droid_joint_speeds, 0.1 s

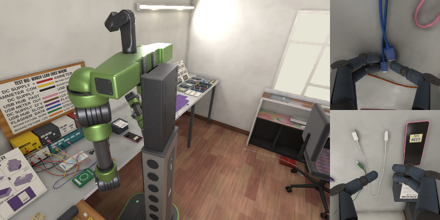R joints 40 -18 134 -34 -93 -128, 258 -449 928, 0 0 -100, 18 98 0, 28, tips 0 -23 129, 12 22 130, -12 22 130. L joints -49 -9 105 -18 -61 -144, 348 -54 798, -5 -6 -100, 95 -31 -3, 17, tips 0 18 126, 12 -17 129, -12 -15 130. Torso joints 663. Base. Camera -372 690 1757, 28 -82 -50, -94 -33 2

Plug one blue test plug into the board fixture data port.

[0.00, 0.00, 0.00, 0.00, 0.00, 0.00, 0.78, 0.000, 0.000, 0.000, 0.000, 0.000, 0.000, 0.000, 0.000, 0.000, 0.00, 0.00, 0.00, 0.00, 0.00, 0.00, 0.89, 0.000, -0.010, -0.001, 0.000, 0.010, -0.001, 0.000, 0.000, 0.000, 0.000, 0.000, 0.000, 0.00]
